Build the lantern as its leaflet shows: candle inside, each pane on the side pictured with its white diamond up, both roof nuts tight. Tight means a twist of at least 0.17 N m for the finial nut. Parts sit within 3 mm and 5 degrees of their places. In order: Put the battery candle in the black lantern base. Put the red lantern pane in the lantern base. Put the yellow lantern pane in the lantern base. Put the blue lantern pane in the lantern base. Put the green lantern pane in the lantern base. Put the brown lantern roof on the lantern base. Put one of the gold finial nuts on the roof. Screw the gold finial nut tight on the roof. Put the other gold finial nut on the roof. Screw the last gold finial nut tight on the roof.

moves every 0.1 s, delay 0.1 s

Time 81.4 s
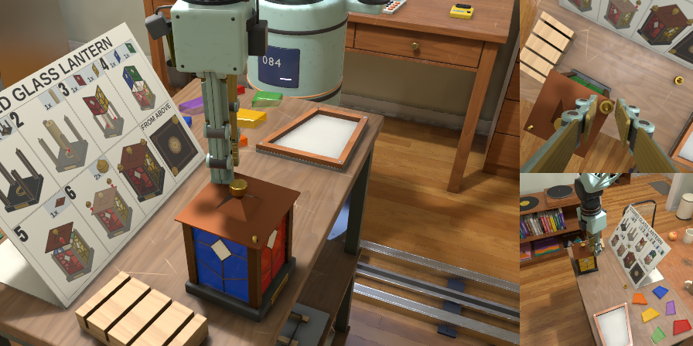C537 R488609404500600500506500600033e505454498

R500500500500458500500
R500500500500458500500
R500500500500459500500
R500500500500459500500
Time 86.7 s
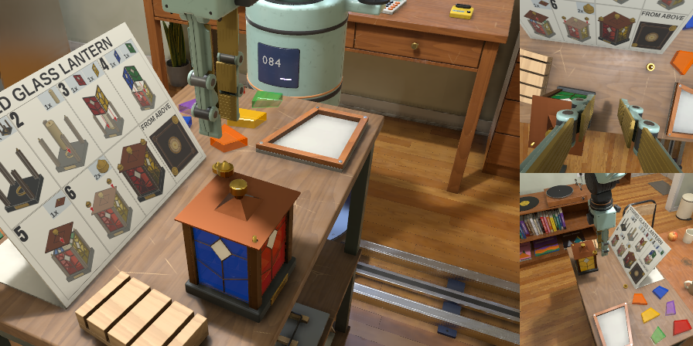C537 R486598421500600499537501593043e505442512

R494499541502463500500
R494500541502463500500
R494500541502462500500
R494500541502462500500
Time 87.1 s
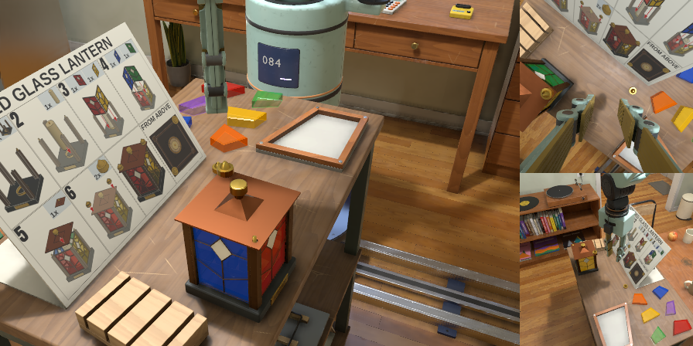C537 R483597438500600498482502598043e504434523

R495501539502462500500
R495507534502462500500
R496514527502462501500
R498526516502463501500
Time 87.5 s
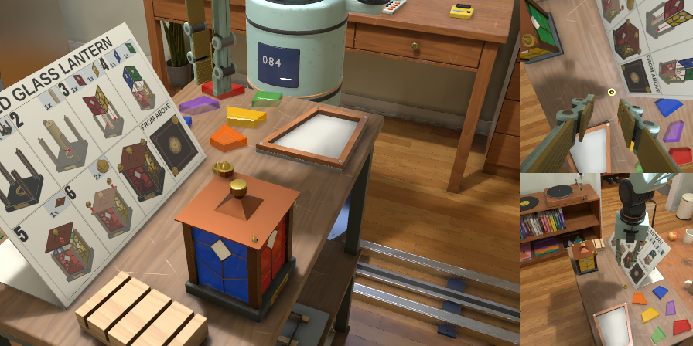C537 R481599454500600498432502574043e503429532

R499534507502463501500
R499540502501462500500
R500541501501462500500
R500541501500462500500
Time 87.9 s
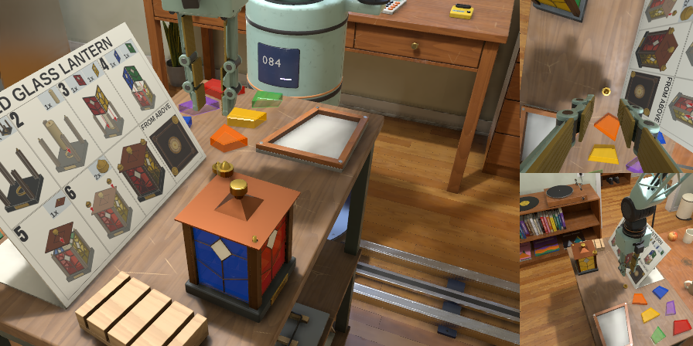C537 R480614457501600500404500527043e500433525

R500541500500462500500
R500540500499463500500
R500538500499465500500
R500530500499473501500
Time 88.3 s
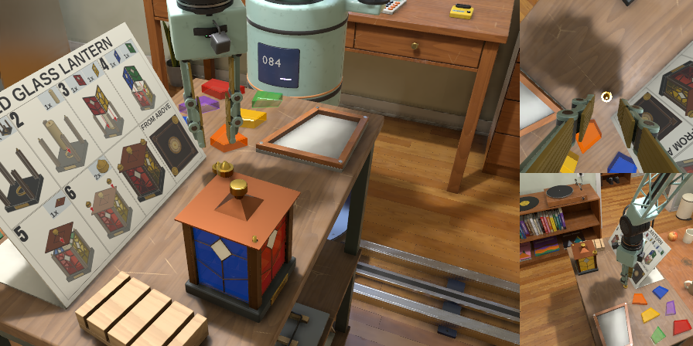C537 R480631457501600501404501472043e496442513

R500521500499482501500
R501509500499491500500
R500503500499497500500
hold
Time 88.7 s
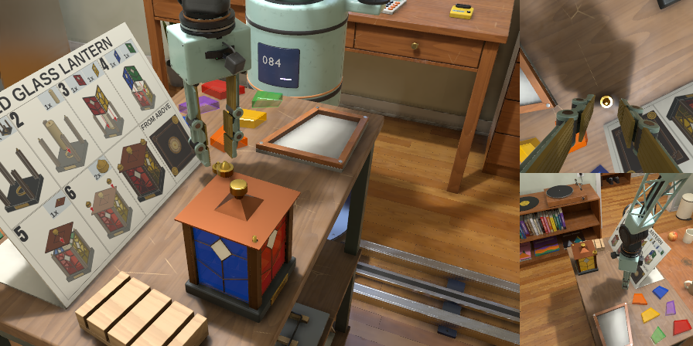C537 R480639456500600500413500450043e494448506

hold
R500510500
R500519500
R500521499
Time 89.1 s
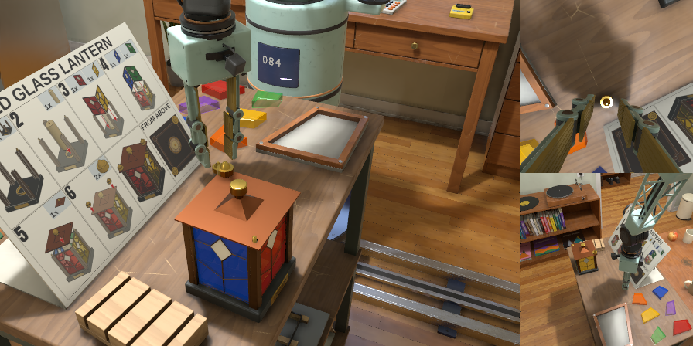C537 R480641457500600500413500450043e494449506

R500514500
R500506500
hold
hold
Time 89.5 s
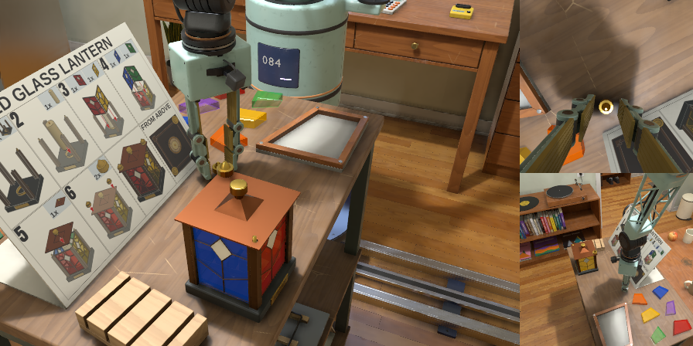C537 R480646456500600500413500450043e493453501

R500500501500500500460
R500501500500500500460
R500500500500500500460
R500500500500500500462
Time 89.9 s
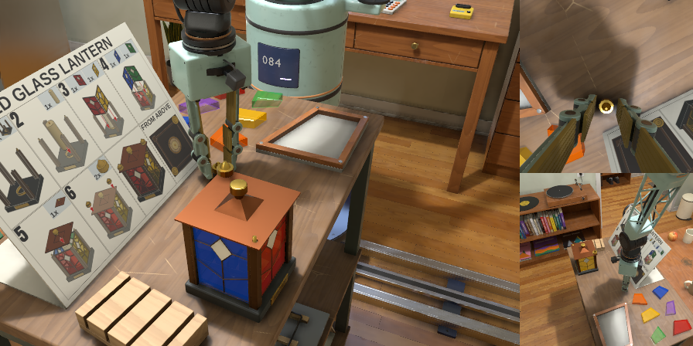C537 R480646457500600500413500450032e493453501

hold
hold
hold
hold
R500484500500493500500
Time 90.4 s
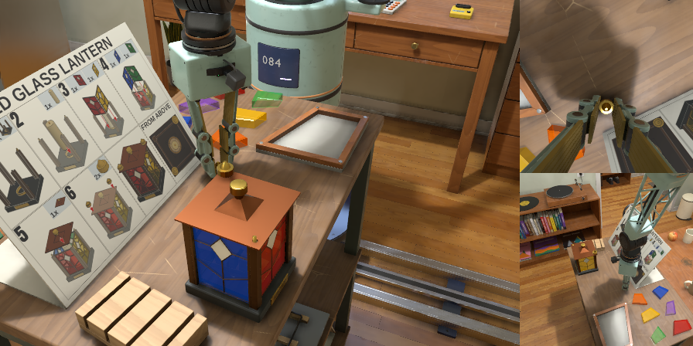C537 R480646457500600500413500450023e493453501

R500466500500485500500
R501450501500479500500
R500446500501476500500
R500443500502475500500
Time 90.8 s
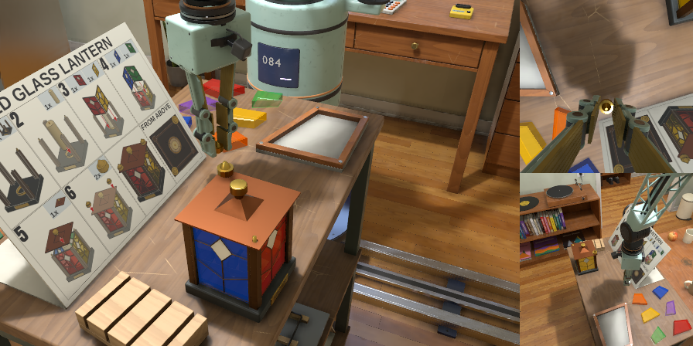C537 R480634457500600499424499435023e496445510

R500442500501475500500
R500443499501474499500
R501445497501474499500
R503454482501472500500
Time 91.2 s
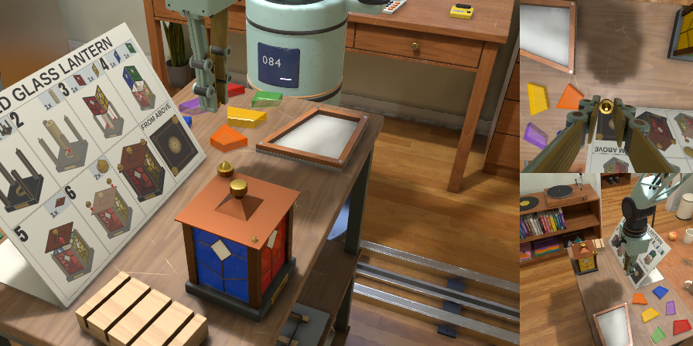C537 R480607457500600499457499410023e500432527

R507467466502470500500
R509484451502471500500
R511496444501473500500
R512502441499474500500
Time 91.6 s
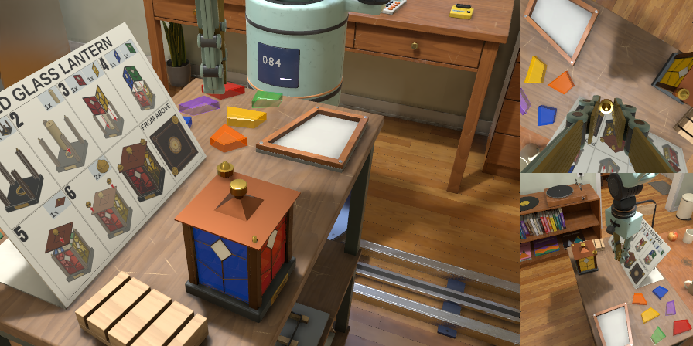C537 R483595445500600501492501400023e504431528

R512502442498474500500
R511501442497474499500
R511501442497474499500
R511502442498475499500
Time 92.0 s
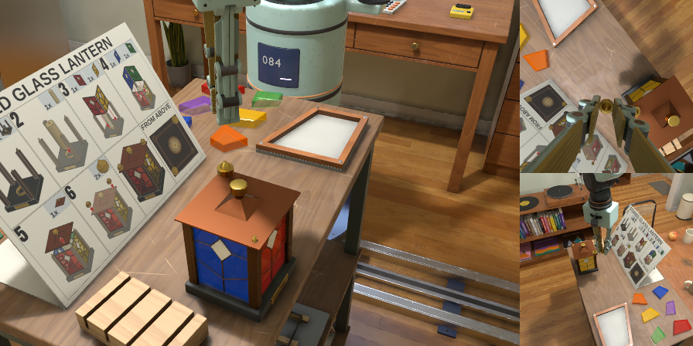C537 R488595418500600502535502406023e506441513

R512502442498475500500
R512502441497474500500
R512501442497474500500
R512501442497474500500
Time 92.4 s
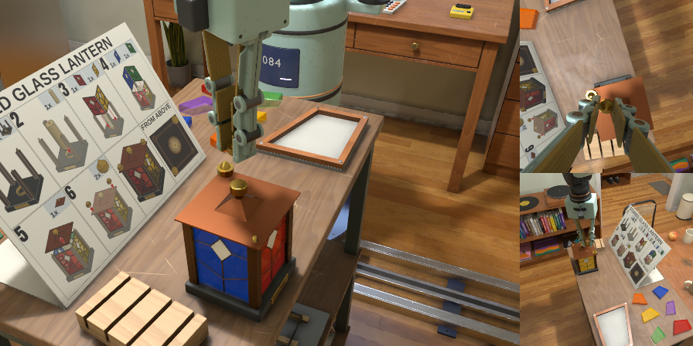C537 R493595394500600502567502426023e508454497

R511503443497475500500
R509509451498476499500
R508516463498478499500
R504524478497482500500
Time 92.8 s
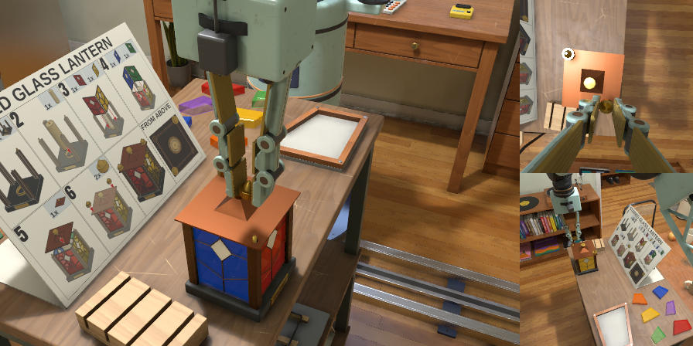C537 R498597373500600503589501454023e510470483

R502525491497486500500
R500520498497491500500
R499511500
hold
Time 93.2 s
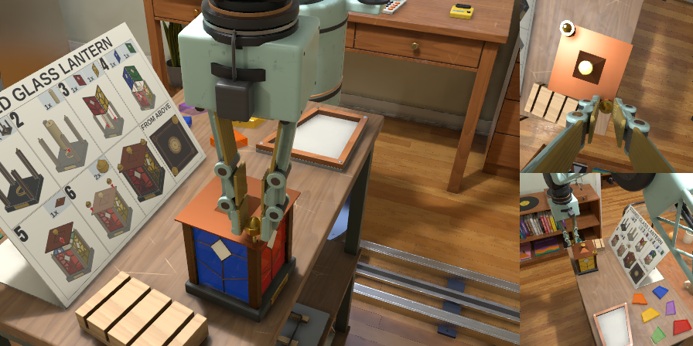C537 R499606369500600500596500470023e511476478

R500501500
hold
hold
R500502500
